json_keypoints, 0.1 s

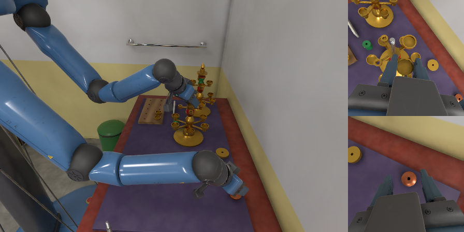R 723 -340 84, 63 24 -74, 35 -93 0, 58. L 656 -40 229, 57 36 -74, 54 -84 1, 35. Base. Camera 430 -691 596, 19 82 -54, 98 -21 2
{"right": {"points": [647.9, -369.1, 172.6, 709.5, -303.7, 83.9, 737.3, -377.0, 83.8]}, "left": {"points": [587.9, -82.8, 318.2, 670.7, -62.9, 229.3, 641.1, -16.7, 229.0]}, "base": [0.0, 0.0, 0.000]}

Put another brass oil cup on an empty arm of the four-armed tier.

{"left": {"points": [588.0, -82.6, 309.5, 668.0, -58.4, 220.5, 643.8, -20.6, 220.3]}, "base": [0.0, -0.1, 0.000]}
